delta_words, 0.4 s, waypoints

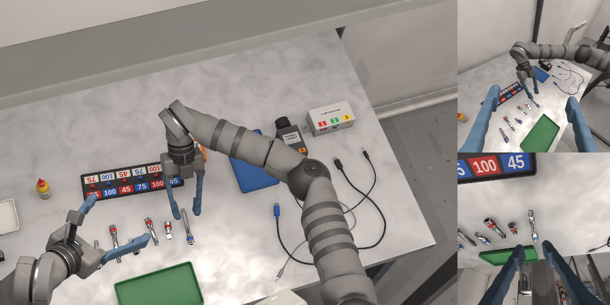R 21 1771 710, 10 81 -58, 96 6 26, 34. L -123 1459 558, 50 54 67, 80 0 -60, 124. Camera 2703, 6 89 44, 100 -7 0

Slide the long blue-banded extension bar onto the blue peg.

R right 2 down 29 near 7 tipnear 1 tipright 4 L right 0 tipaway 0
